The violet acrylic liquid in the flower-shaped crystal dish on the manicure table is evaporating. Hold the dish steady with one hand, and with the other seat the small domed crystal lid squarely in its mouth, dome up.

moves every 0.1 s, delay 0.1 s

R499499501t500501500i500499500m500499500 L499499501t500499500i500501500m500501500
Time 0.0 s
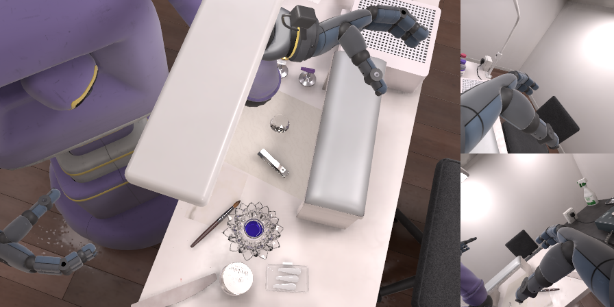C569 R439660283580520557558502419083t517489604i526592607m507592607e343703305 L552627330577522440440495420082t517511604i526408607m507408607e508689359

R500501501500501501500t500511501i500488500m500488500 L506500500502503499500t500496501i500505500m500505500e498504503
R502504500499502502500 L516503499505507498500e495508507
R506508500499503504500t500513501i500489500m500489500 L527508502508510497500t500493501i500505500m500505500e499511518
R508512500499503505500t500506500i500496500m500496500 L535512506511513496500i500505500m500505500
R510513501499503506500t500505500i500495500m500495500 L536514510512514496500t500498501i500501500m500501500
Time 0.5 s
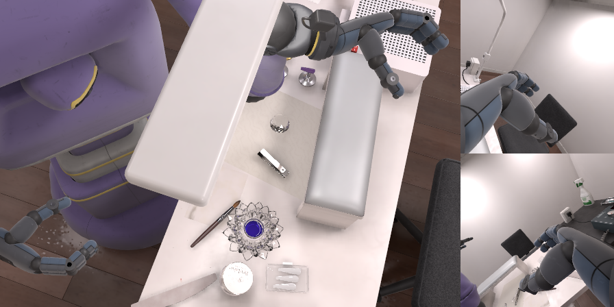C569 R441663282580524554555504417062t517502606i526579607m507579607e344703306 L561630329571525434431504428075t517505606i526414607m507414607e508692363

R510514501499504506500t500506500i500496500m500498500 L531515513512515496500t500487501i500509500m500505500
R510514501499504505500t501519499i500487499m500493500 L524514515512515496500t500498500i500502500m500501500
R510514502499504505500t500508500i500495500m500497500 L518513516511514496500t500484500i500512500m500506500e506505545
R511513502498504506500t500495500i500501500m500501500 L512514517511514496500t500503499i500501500m500501500e503504547
R511512502498504506500 L507515519512515496500t500506499i500498500m500498500e500503545
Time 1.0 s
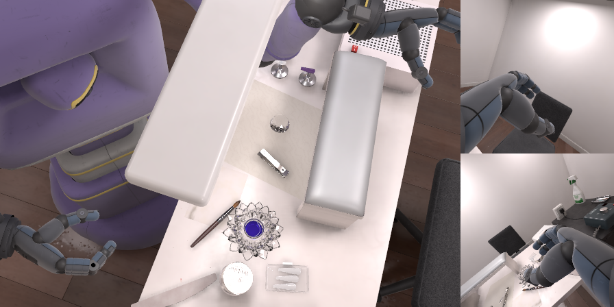C569 R447671282581534548548508413041t517515605i526572607m507572607e347704308 L575639336553537423415524453056t517493607i526421607m507421607e512696386

R511513502499504505500 L502515520512515496500m500496500e496503544
R511513502499504505500 L498514521511514496500e493501543
R511512503499504506500e505498495 L493514522511514496500
R511512504499504506500e505497492 L489515523512515496500
R511512503499504505500e506498495 L486516523512515496500
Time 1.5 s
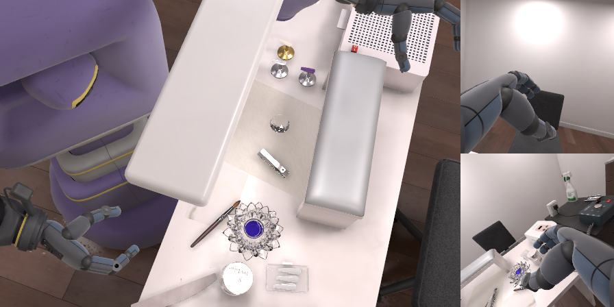C569 R454679283580543541541511409054t517505606i526575607m507575607e352705308 L575649348534551421409538484068t517502606i526418607m507418607e510697411

R512512503499503505500e506497494 L483517523511515496500e481494543
R512511503498503505500e506495490 L480517522511515496500e479491544
R511512503498504506500e506494489 L477518522512514496500
R511512504499504506500e507494489 L475518522512514496500
R513511505499504505500e502483470 L474518521511515496500
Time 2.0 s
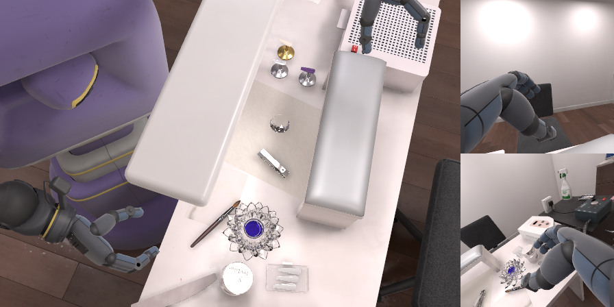C569 R461687285578553534533513406054t517505606i526575607m507575607e356703304 L564659361518566427412545519068t517502606i526418607m507418607e499694434

R514506508499502504500e497463445 L478516517509513497500
R510503506499501503500e496447435 L484511511507509498500
R502506499500502503500e496440442 L488508507505506499500
R500507498e502444456 L488507507505505499500
R501505500500502502500e509450468 L488507507505506498500
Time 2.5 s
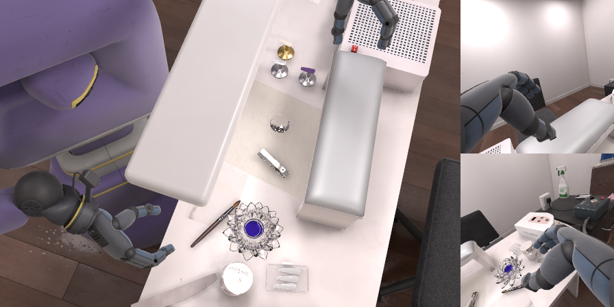C569 R466691286576558530528513405055t517505606i526575607m507575607e355682279 L555667368508575434420544540068t517502606i526418607m507418607e489690445

R504506502500503504500e518449474 L485510509506508498500
R508509502499503505500e526454482 L479516512508511498500
R511511503499503505500e527476494 L473521512511513497500
R512511504499504505500 L472523510512514496500
R512511505499504506500 L473523507511515496500
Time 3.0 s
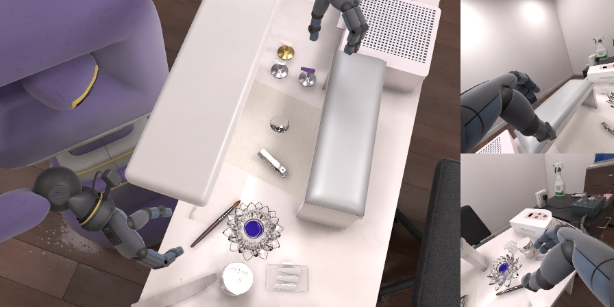C569 R471697287573564526522514403055t517505606i526575607m507575607e365659267 L544676374501584446432540561068t517502606i526418607m507418607e480687451

R512511506499504506500 L475524504511515496500
R513511505499504506500 L476525500512515496500
R513511505499503505500 L478526496512514496500
R512511505499503505500 L481527492512514496500
R512511505499504506500 L484527488512515496500
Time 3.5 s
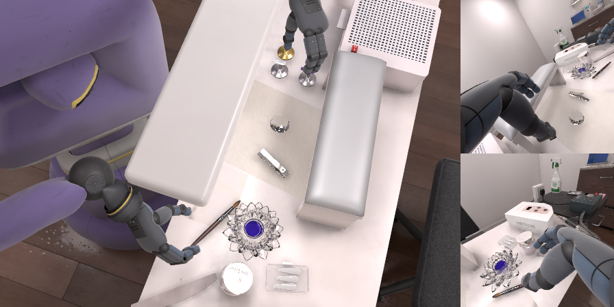C569 R479705289566572519513514402055t517505606i526575607m507575607e380662272 L530693374496595469458527587068t517502606i526418607m507418607e475683456

R513511504498504506500 L487527482512515496500
R513511504498504505500 L490528477511514496500
R512510504499504505500 L493528474511514496500
R510509504499504505500e517505514 L495526475511514496500
R508507503499503505500e514506513 L498522479510513497500
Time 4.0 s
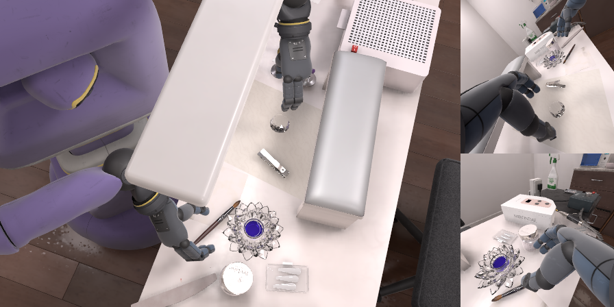C569 R486711291559579512503513401055t517505606i526575607m507575607e391664279 L526709362498600491486508599068t517502606i526418607m507418607e491683452

R505504503499503504500 L499516484508510497500
R503502502 L499510489505506498500
L499503495502503499500
R499499500500500500500
L499498501500500500500
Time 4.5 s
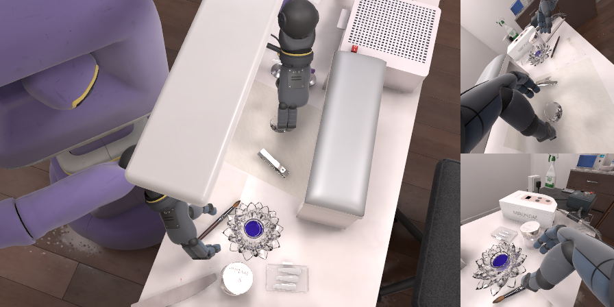C569 R488713291557582510500512401055t517505606i526575607m507575607e394665282 L526715357500600500497500600068t517502606i526418607m507418607e500682447

hold
R499498501
hold
L498497500
L497497500
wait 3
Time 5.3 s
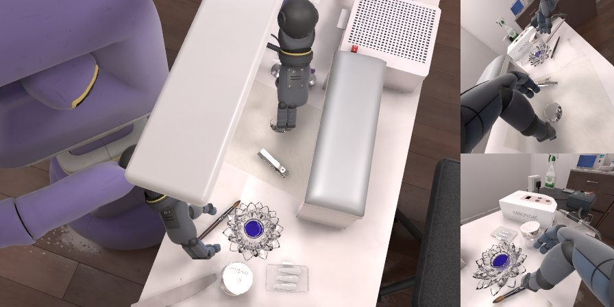C569 R488713291557582510500512401055t517505606i526575607m507575607e394665282 L526714357500600500497500600068t517502606i526418607m507418607e500682447

R506509502 L499510498t500499500i500501500
R513518503e510514516 L499522496t500497501i500502500m500501500e494510494
R515521504e510520520 L500525497t500499500i500501500m500501500
R512518503e509515518 L499521498t500497500i500502500
R508513503e508508513 L499515499
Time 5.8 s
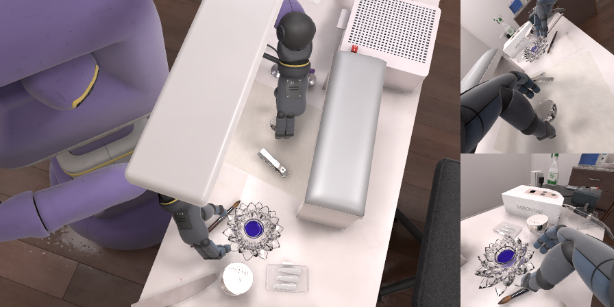C569 R494721292556582510500512401055t517505606i526575607m507575607e398670287 L526724356500600500497500600066t517500606i526419607m507419607e498685446

R505507502 L499510500i500503500m500503500
R502503501 Lt500498500m500501500
Lt500501500i500500499
Lt500501500i500501500m500501500
Rt500501500 Lt500496500i500505500m500505500
Rt500504500i500498500m500499500 Lt500496500
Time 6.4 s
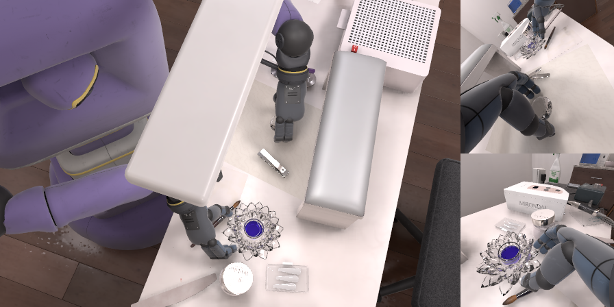C569 R496724293556582510500512401055t517505606i526575607m507575607e400672291 L526728355500600500497500600062t517498606i526420607m507420607e496687445

Rt500503500i500497500m500497500 Li500505500m500505500
Rt500503500m500499500 Lt500497500i500504500m500504500
Rt499500500i500500499 Lt500497500
Rt499500500i500499500m500499500 Lm500501500
Rt500499500 Lt500498500m500501500
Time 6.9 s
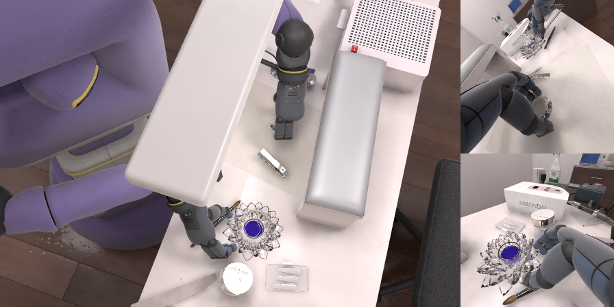C569 R496724293557582510500512401049t516508606i526573607m507573607e400672291 L526728356500600500497500600049t517492606i526428607m507428607e496687445

Rt501500500 Lt500498500i500503500m500502500
Lt500497500i500504500m500504500
Rt500503500i500498500m500499500 Li500502500m500501500
Rt500502500m500498500 Lt500497500i500502500m500501500
Rt500503500i500497500 Lt500499500m500501500
Rt500503500i500496500m500496500 Lt500498500i500503500m500502500
Rt500503500i500498500m500499500 Lt500499500i500501500m500501500
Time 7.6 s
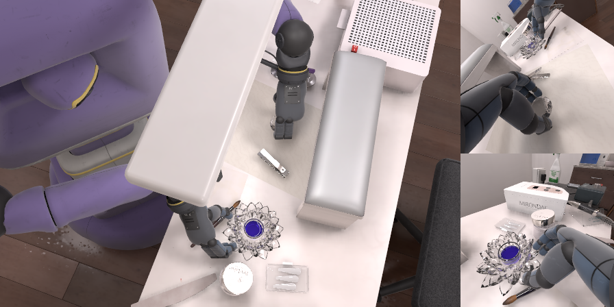C569 R496724293557582510500512401045t517510606i526571607m507571607e400672291 L526728356500600500497500600042t517489606i526431607m507431607e496687445

Rt500503500i500498500m500499500 Lt500497500i500503500m500501500
Rt500503500i500498500m500499500 Lm500501500
Lt500497499
Ri500497500m500498500 Li500503499m500502499
Rt500503500 Lt500497499
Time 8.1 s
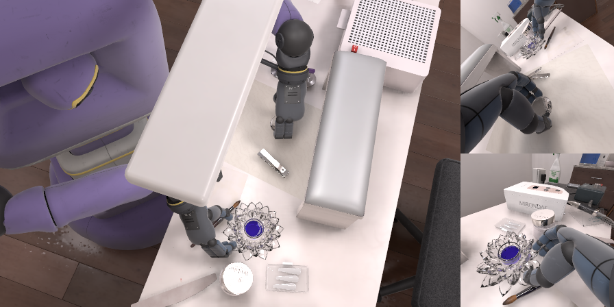C569 R496724293557582510500512401041t517513606i526569607m507569607e400672291 L526728356500600500497500600039t517488606i526433607m507433607e496687445

Lt500497500
Lt500496500i500502500m500501500
hold
hold
hold
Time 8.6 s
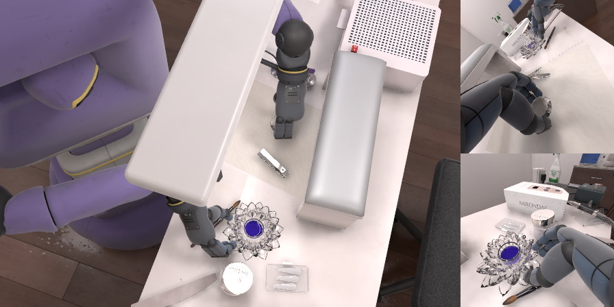C569 R496724293557582510500512401040t517513606i526568607m507568607e400672291 L526728355500600500497500600038t517487605i526433606m507433606e496687445

hold
R498498501
hold
R498498500
hold
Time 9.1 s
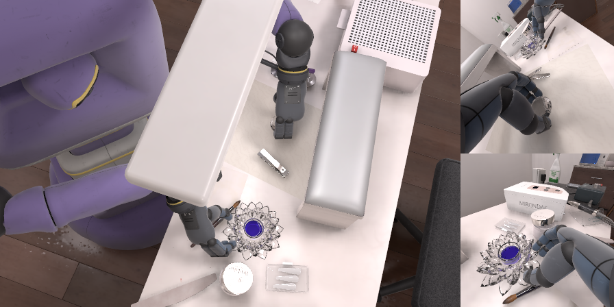C569 R496724293557582510500512401040t517513606i526568607m507568607e400672291 L526728355500600500497500600038t517487605i526433607m507433607e496687445

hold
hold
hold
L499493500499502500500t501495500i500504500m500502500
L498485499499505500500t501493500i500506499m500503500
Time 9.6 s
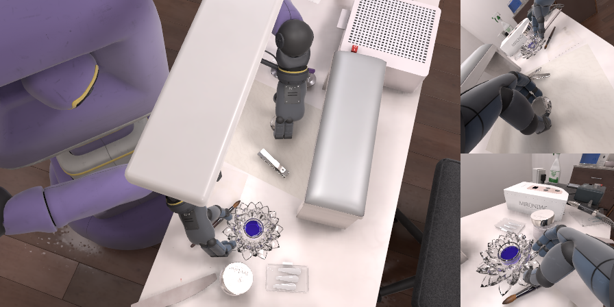C569 R496724293557582510500512401039t517513606i526568607m507568607e400672291 L526727355500600500497500600038t517487605i526433607m507433607e497686445

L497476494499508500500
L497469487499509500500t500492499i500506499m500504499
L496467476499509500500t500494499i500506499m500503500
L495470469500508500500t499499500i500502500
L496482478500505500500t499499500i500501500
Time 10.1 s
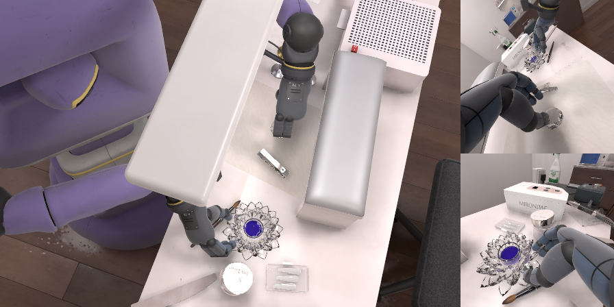C569 R495724293557582510500512401039t517513606i526568607m507568607e400672291 L525714347500600498512502599023t518478605i526440606m507440606e511682438

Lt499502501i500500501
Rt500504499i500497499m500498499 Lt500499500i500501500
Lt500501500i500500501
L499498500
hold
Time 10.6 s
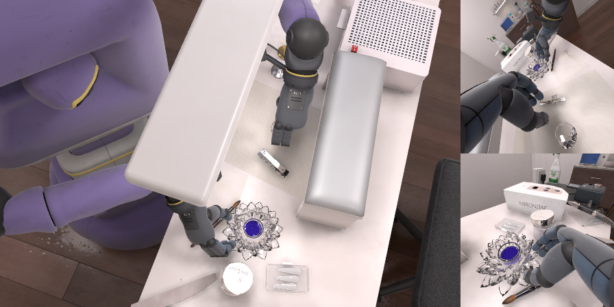C569 R496724293557582510500512401038t517513605i526567606m507567606e400672291 L524711344500600498515502599023t517479605i526440606m507440606e513682437

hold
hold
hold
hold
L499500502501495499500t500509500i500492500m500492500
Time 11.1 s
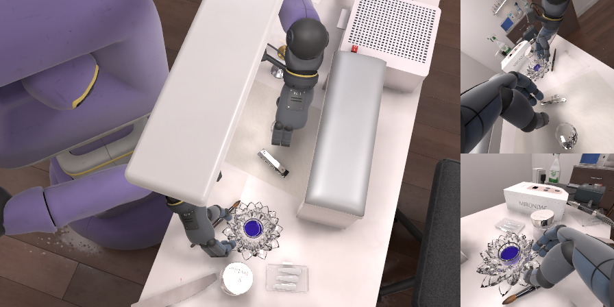C569 R496724293557582510500512401038t517513605i526567606m507567606e400672291 L524711344500600498515502599025t517480605i526439607m507439607e513682437

L500501504502489497500t500521501i500480500m500480500
L500503506503486496500t500521501i500480500m500480500
L501505507504484496500t500514500
L500506506504483496500
L499507505503483496500
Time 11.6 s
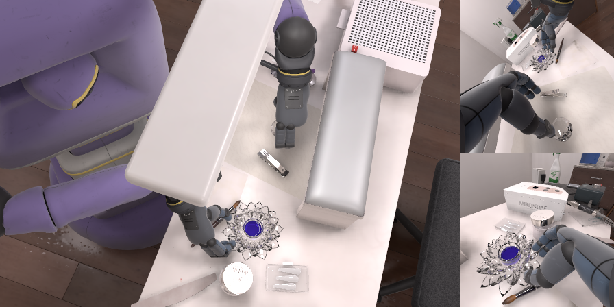C569 R495724293557582510500512401038t517513605i526567606m507567606e400672291 L525713346504600503495497600065t517500606i526420607m507420607e509684438

L497507504503483496500
L496507504503483496500
L496508503503483496500
L495508502504483496500
L494508501504483495500
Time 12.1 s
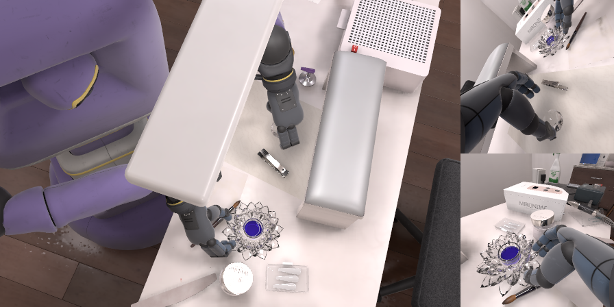C569 R495724293557582510500512401038t517513605i526567606m507567606e400672291 L524718348509599512463493593068t517502606i526418607m507418607e501691436

L494507501503483495500
L494505503503483496500
L495502504504483496500
L497496504504483496500
L499491504503483496500
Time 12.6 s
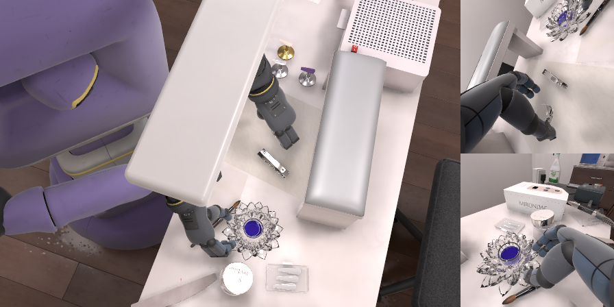C569 R495724293557582510500512401038t517513605i526567606m507567606e400672291 L521721350512597523432491573068t517502606i526418607m507418607e494700427

L501491503503483496500
L502492502504484496500
L501494501503487497500
L500495501502490498500
hold
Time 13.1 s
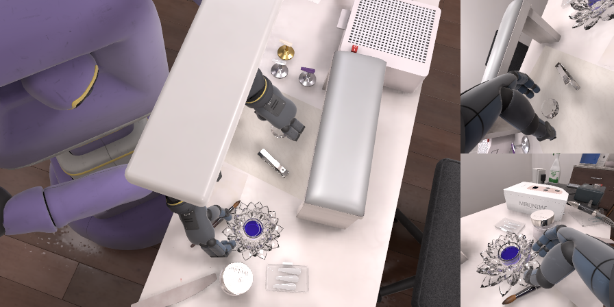C569 R496724293557582510500512401038t517513605i526567606m507567606e400672291 L522718351510594531415492551068t517502606i526418607m507418607e493704419

L499498501
L499498501500500499500
hold
hold
L504509499t500497500i500503500m500503500
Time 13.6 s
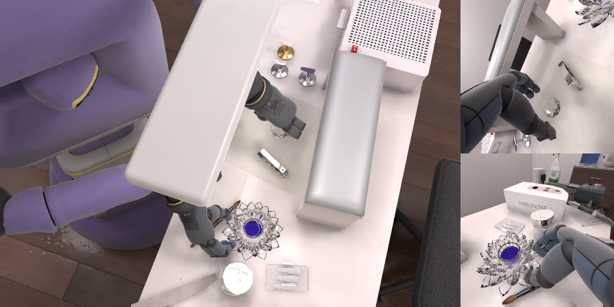C569 R496724293557582510500512401038t517513605i526567606m507567606e400672291 L522717351510594532412493547068t517502606i526418607m507418607e492704417

L507518499
L506520501501500501500t500501500i500500499m500499500
Rt501504500m500499500 L503517503t500499500i500502500m500501500
L501512503i500501500
L500508503i500502500
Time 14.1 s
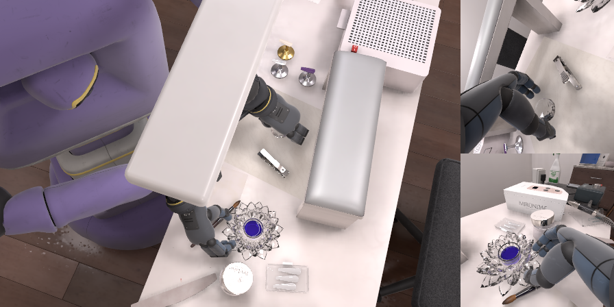C569 R496724293557582510500512401038t517513605i526567606m507567606e400672291 L525726351509594533412492547065t517501606i526419607m507419607e491704420

L500503502t500499500i500502500
Lt500499500i500502500m500501500
Lt500501500i500501500
Lt500499500i500502500m500501500
hold
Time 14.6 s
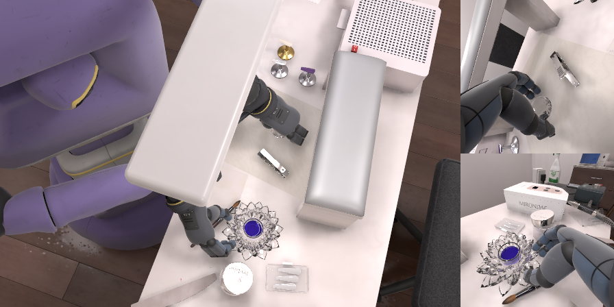C569 R495724293557582510500512401038t517514605i526567606m507567606e400672291 L526728352509594533412492547061t517498606i526422607m507422607e490704421

hold
Lt500499500i500502500
Lt500499500m500501500
Lt500499500
Lt500499500i500502500
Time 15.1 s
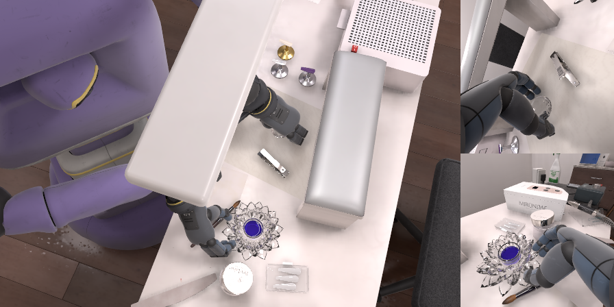C569 R495724293557582510500512401038t517514605i526567606m507567606e400672291 L526728352509594533412492547058t517497606i526423607m507423607e490704421

Lt500499500
Lt500499500m500501500
Lt500499500i500502500
Lt500499500
Lt500499500
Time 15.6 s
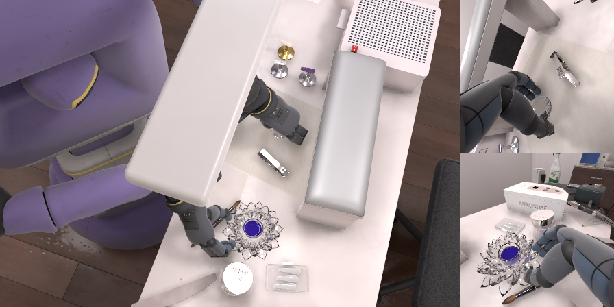C569 R495724293557582510500512401038t517514605i526567606m507567606e400672291 L526728352509594533412492547056t517496606i526424607m507424607e490704421

Lt500498500i500502500m500501500
Li500503500m500504500
Lt500498500i500503500m500503500
Lt500498500
Lt500498500
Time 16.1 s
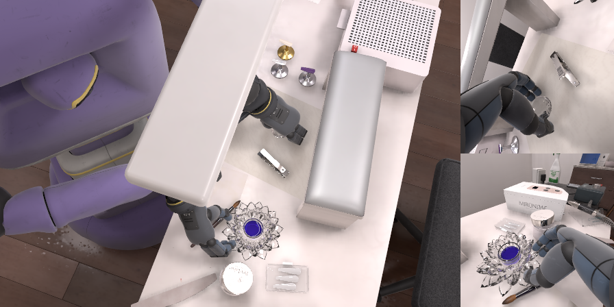C569 R495724293557582510500512401038t517514605i526567606m507567606e400672291 L526728352509594533412492547051t517494606i526427607m507427607e490704421

Lt500501500i500501500
Lt500499500i500503500m500502500
Lt500501500i500501500m500501500
Lt500498500i500502500
Li500499500m500499500
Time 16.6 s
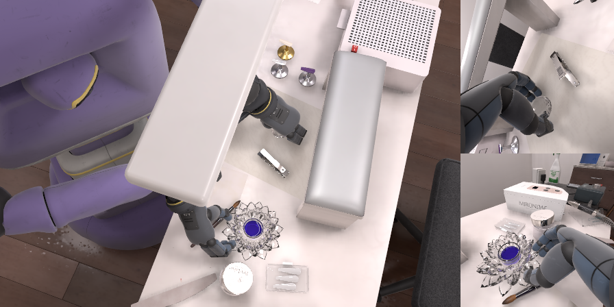C569 R495724293557582510500512401038t517514605i526567606m507567606e400672291 L526728352509594533412492547048t517493606i526429607m507429607e490704421

Li500503500m500502500
Lt500498500i500502500
Lt500497500
hold
Li500503499m500502499
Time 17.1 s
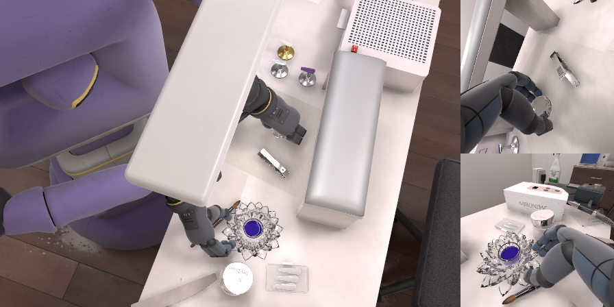C569 R495724293557582510500512401038t517514605i526567606m507567606e400672291 L526728352509594533412492547044t517491606i526431607m507431607e490704421

Li500501500m500501500
Lt500498500i500503500m500501500
Lt500498499i500502500m500501500
hold
Lt500497500i500503500m500502500
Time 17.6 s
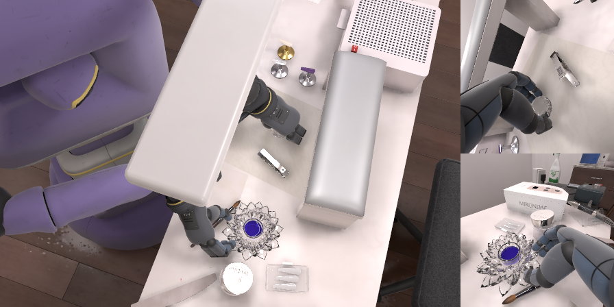C569 R495724293557582510500512401038t517514605i526567606m507567606e400672291 L526728352509594533412492547041t517489606i526432607m507432607e490704421

hold
hold
Lt500496500
hold
hold
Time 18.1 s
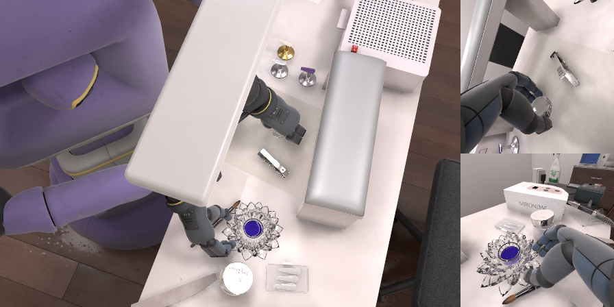C569 R495724293557582510500512401038t517514605i526567606m507567606e400672291 L526728352509594533412492547040t517489606i526433607m507433607e490704421

L498495499499505501500t500494499i500504499m500503499
L497490497498511503500t500493499i500505499
L496484495498515503500
L494479491497517503500i500505499
L492475487497517504500
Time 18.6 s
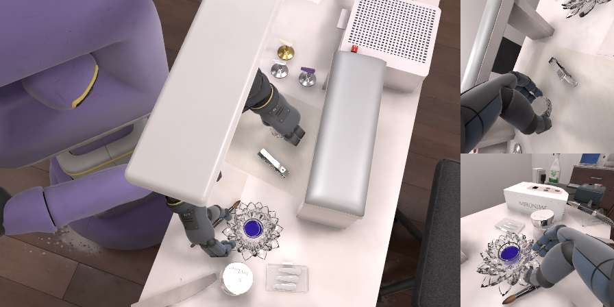C569 R495724293557582510500512401038t517514605i526567606m507567606e400672291 L525725350511595530420490559038t517488606i526434607m507434607e493702423

L492474483497517504500
L491476479497518504500
L491478477497518503500
L490480476497517503500
L490483474496517504500
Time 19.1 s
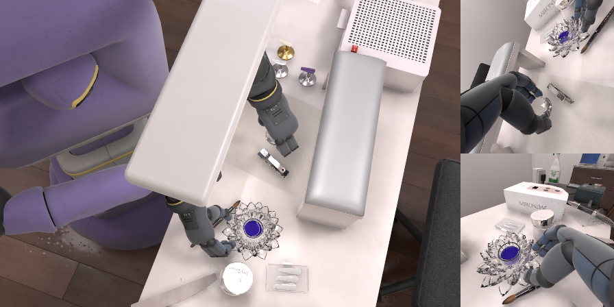C569 R495724293557582510500512401038t517514605i526567606m507567606e400672291 L521712340513597521445490583038t517488606i526434606m507434606e501700418

L491485473496518504500
L491487472497518504500
L491489471497518504500
L492492470497518504500
L493494470497517503500
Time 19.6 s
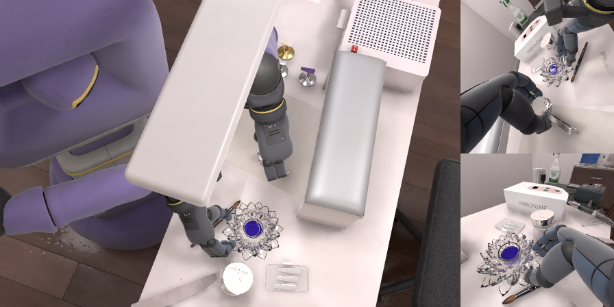C569 R495724293557582510500512401038t517514605i526567606m507567606e400672291 L516705324510599511477492597038t517488606i526434606m507434606e509699405

L493496469496517503500
L494498469496518504500
L495501469497518504500
L496504470497517504500
L498506471496517504500
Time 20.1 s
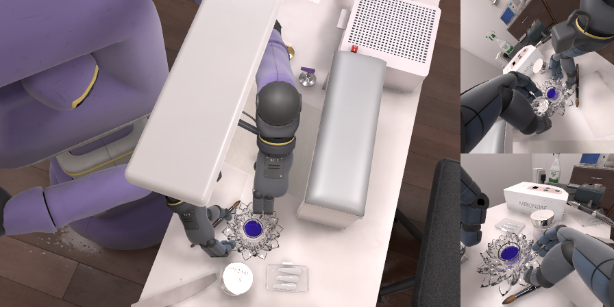C569 R495724293557582510500512401038t517514605i526567606m507567606e400672291 L513705305505600502514498599038t517488606i526434606m507434606e513696390

L500508475496517504500
L501509480497517503500
L502507485497514502500
L501505490498510502500
L500502496499505501500
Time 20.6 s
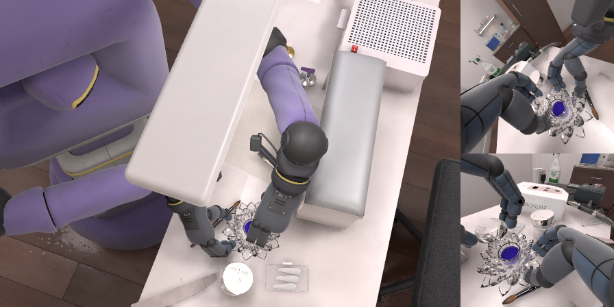C569 R495724293557582510500512401038t517514605i526567606m507567606e400672291 L513710294498600496541504591038t517488606i526434606m507434606e514694382

hold
hold
hold
hold
L498499501
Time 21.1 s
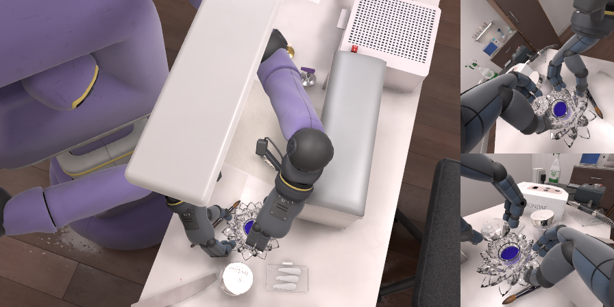C569 R495724293557582510500512401038t517514605i526567606m507567606e400672291 L513710293497600495545506589038t517488606i526434606m507434606e515694381

L496501501
L495502502
L494502502
L495502502
L495502502
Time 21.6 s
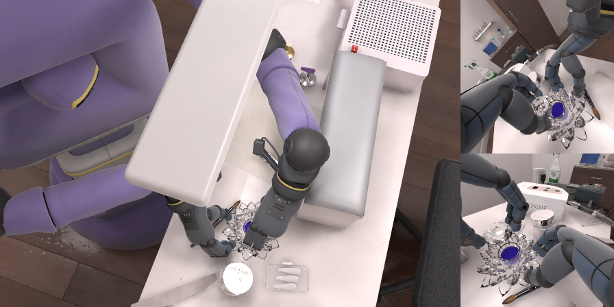C569 R495724293557582510500512401038t517514605i526567606m507567606e400672291 L512712293497600495545505589038t517488606i526434606m507434606e514695382

L495502502
L495502502
L496503502
L496503501
L496503501
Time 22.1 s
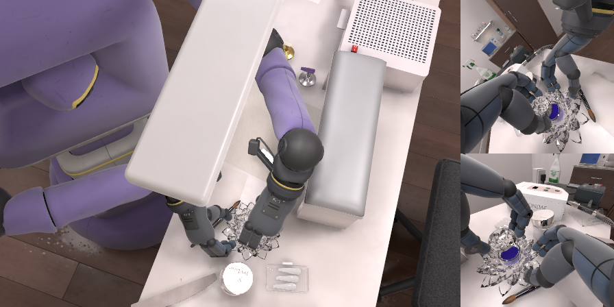C569 R495724293557582510500512401038t517514605i526567606m507567606e400672291 L510714294497600495545505589038t517488606i526434606m507434606e513696384

L496503501
L497503501
L498504501
L498504501500500499500
L499504501
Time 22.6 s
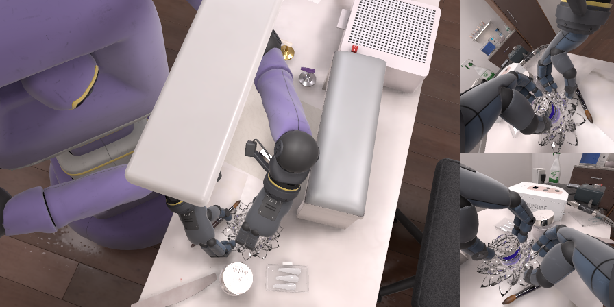C569 R495724293557582510500512401038t517514605i526567606m507567606e400672291 L509717294497600495545505589038t517488606i526434606m507434606e512697384

L499503501
L499503501
L499502500
L499502500
L499502500
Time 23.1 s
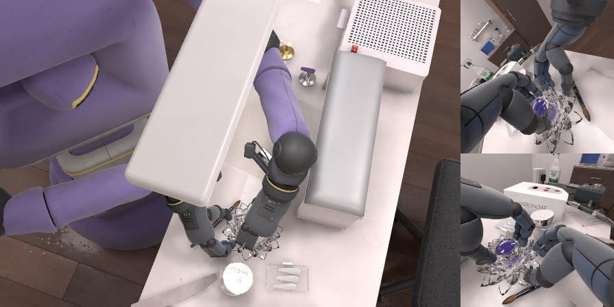C569 R495724293557582510500512401038t517514605i526567606m507567606e400672291 L509719294498600495545505589038t517488606i526434606m507434606e511697385

L499498500
Lt502493500m500502500
hold
hold
hold
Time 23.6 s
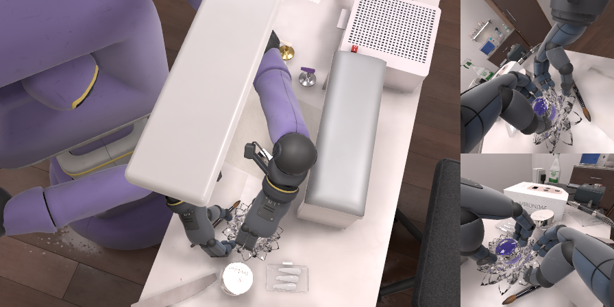C569 R496724293557582510500512401038t517514606i526567606m507567606e400672291 L509719294498600495545505589038t518488606i526434606m507434606e511697385

hold
Lt500494499
Lt500497500i500502500m500501500
Lt500501500i500499500m500499500
Lt500503500i500497500m500497500
